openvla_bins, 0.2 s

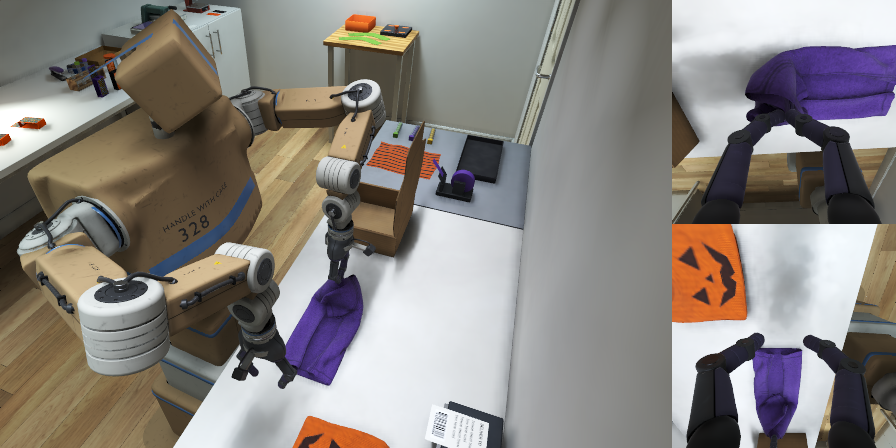R -135 303 875, 0 77 64, -92 -26 30, 45, tips 0 -31 146, 0 31 146. L 9 132 1120, -1 76 65, -39 59 -70, 0, tips 0 9 146, 0 -6 148. Base. Camera 947, 0 -76 -64

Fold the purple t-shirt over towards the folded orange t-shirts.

129 126 130 127 128 128 92 128 128 128 128 128 128 129 126 131 128 128 128 0 128 128 128 128 128 128 128 113 128
